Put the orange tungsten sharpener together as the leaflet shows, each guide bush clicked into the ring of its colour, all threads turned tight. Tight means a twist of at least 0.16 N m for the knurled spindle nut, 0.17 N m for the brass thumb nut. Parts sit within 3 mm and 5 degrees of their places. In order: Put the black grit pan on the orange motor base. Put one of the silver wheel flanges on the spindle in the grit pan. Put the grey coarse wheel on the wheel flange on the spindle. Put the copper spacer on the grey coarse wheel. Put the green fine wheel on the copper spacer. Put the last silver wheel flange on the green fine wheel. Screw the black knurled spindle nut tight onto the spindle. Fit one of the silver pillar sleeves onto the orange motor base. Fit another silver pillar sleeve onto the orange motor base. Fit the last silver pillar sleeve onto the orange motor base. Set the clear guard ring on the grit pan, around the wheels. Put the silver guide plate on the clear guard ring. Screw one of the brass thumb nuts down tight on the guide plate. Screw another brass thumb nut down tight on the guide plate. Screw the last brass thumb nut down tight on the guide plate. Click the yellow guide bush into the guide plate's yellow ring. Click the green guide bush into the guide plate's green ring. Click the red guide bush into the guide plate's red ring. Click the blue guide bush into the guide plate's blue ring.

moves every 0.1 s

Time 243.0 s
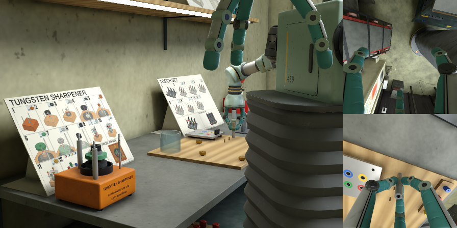C509 R568585679500600500575500434009t500487646i510505646m489506646e603507622 L528504379500600500484500599142t500582647i571459647m429459647e593445351

R502478499
R502479499
hold
R501492499
hold
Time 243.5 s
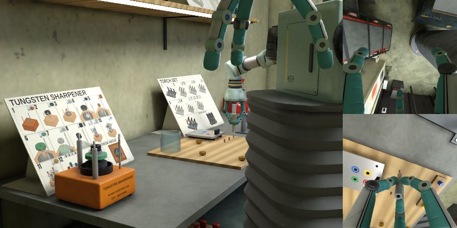C509 R568579679500600500575500434009t500486646i510505646m489506646e604503621 L528504379500600500483500599142t500582647i571459647m429459647e593445351

hold
hold
R497492493
R492487485
R483483469
